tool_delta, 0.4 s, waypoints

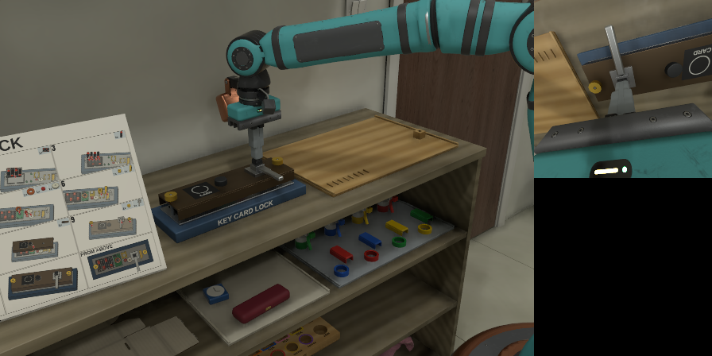R -40 481 1127, 1 100 0, -81 1 -59, 0. Base. Camera 592, -2 43 90, 100 4 0

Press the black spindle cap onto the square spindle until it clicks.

R501500508500500500501
